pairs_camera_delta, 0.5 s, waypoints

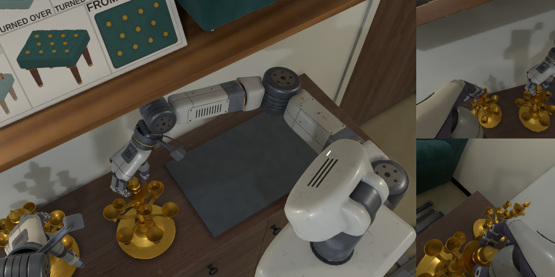R -188 118 1190, 0 56 83, -77 53 -36, 32, tips 15 23 125, 24 71 125, 6 71 126, -10 41 66, -22 39 60. L -276 191 872, 24 34 91, 68 61 -41, 96, tips 15 12 123, 21 -106 124, 4 -106 125, -13 -107 122, -28 -104 102. Base. Camera 1351, 1 -56 -83

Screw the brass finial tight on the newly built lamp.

R: position x=+0 y=+0 z=-1 rotation rx=+0.0 ry=-32.1 rz=-47.3 grip=-10 thumb thumb_x=+0 thumb_y=+5 thumb_z=+0 index index_x=+0 index_y=-5 index_z=+0 middle middle_x=+0 middle_y=-6 middle_z=+0 ring ring_x=+0 ring_y=+0 ring_z=+0 little little_x=+0 little_y=+0 little_z=+0 | L: position x=-1 y=+0 z=+0
